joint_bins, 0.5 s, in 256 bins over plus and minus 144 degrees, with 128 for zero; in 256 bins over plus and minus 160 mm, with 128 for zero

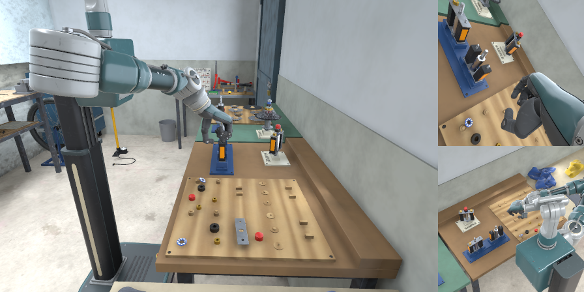R joints 101 64 -112 133 55 -53 46, 446 -130 141, 4 -9 -100, 83 55 -1, 11, tips 18 28 106, 17 66 108, 6 43 74, -10 40 66, -22 40 59. Torso joints 731. Base. Camera 499 -869 440, -6 92 -38, 100 7 1

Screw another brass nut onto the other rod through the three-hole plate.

125 137 123 114 164 141 69 30 128 128 128 128 128 128 128 128 128 128 128 128 128 128 128 129 128 128 128
